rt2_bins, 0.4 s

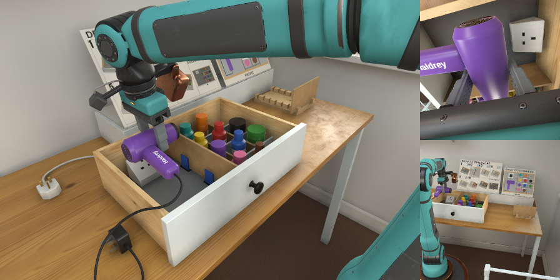R 419 264 175, 5 -9 -99, 88 47 0, 55. Base. Camera -120 281 500, 82 -22 -53, -29 -96 -4

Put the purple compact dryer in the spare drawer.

0 128 128 86 128 128 128 151 128 128 128
